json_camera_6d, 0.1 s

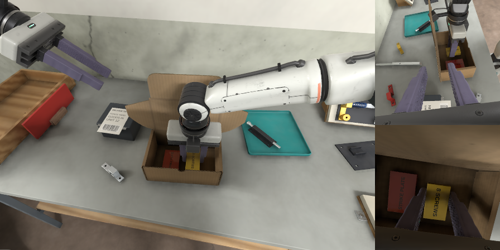R 18 101 574, 1 57 82, 100 6 -5, 43. L -211 -116 448, 76 47 44, -8 75 -66, 40. Base. Head 4 48. Camera 1352, 0 -66 -75
{"right": {"position": [0.018, 0.101, 0.574], "rotation": [0.074, -0.822, 0.564, 0.997, 0.055, -0.050], "gripper": 0.043}, "left": {"position": [-0.211, -0.116, 0.448], "rotation": [0.640, -0.469, -0.609, -0.080, 0.748, -0.659], "gripper": 0.040}, "base": [0.000, 0.000, 0.000], "head": [0.078, 0.846]}

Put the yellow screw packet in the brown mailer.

{"right": {"position": [0.018, 0.109, 0.585], "rotation": [0.074, -0.823, 0.563, 0.997, 0.055, -0.050], "gripper": 0.052}, "left": {"position": [-0.211, -0.116, 0.448], "rotation": [0.639, -0.469, -0.609, -0.080, 0.747, -0.660], "gripper": 0.040}, "base": [0.000, 0.000, 0.000], "head": [0.078, 0.845]}
